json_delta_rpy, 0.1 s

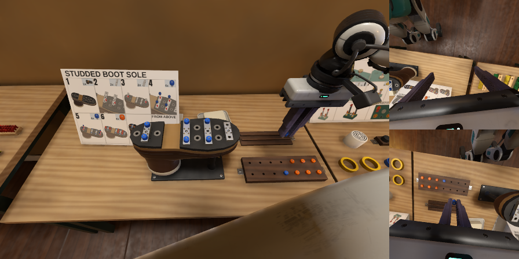R 330 -365 933, 0 0 -100, 29 96 0, 13. L 365 381 1088, 0 0 -100, 0 100 0, 128. Base. Head -18 52. Camera 141 -23 1305, 59 -19 -79, -31 -95 0

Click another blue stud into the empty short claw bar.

{"right": {"position": {"x": 4.8, "y": 15.2, "z": 18.2}, "grip": 0.00}}
